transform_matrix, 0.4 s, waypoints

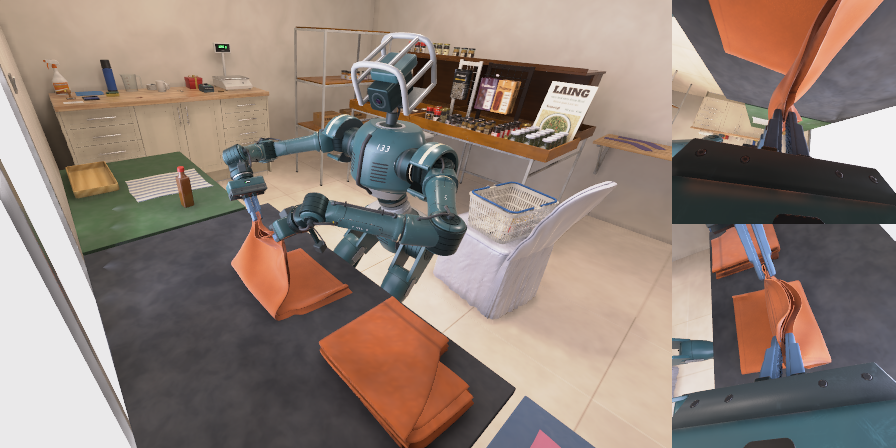R 515 -64 988, 6 71 -70, 100 -8 1, 7. L 515 69 987, 6 -71 -70, 100 8 0, 7. Base. Camera 896 752 1487, -56 -65 -51, -78 63 5
right matrix: 0.049 0.997 0.062 0.515 0.700 -0.079 0.710 -0.064 0.713 0.008 -0.702 0.988; gripper: 0.007
left matrix: -0.055 0.997 0.061 0.515 0.701 0.082 -0.709 0.069 -0.711 0.004 -0.703 0.987; gripper: 0.007
base: 0.000 0.000 0.000

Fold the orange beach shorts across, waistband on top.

right matrix: 0.050 0.997 0.060 0.515 0.700 -0.078 0.709 -0.064 0.712 0.006 -0.702 0.987
left matrix: -0.055 0.997 0.060 0.516 0.702 0.082 -0.708 0.069 -0.710 0.003 -0.704 0.987; gripper: 0.008
base: -0.033 -0.001 0.000
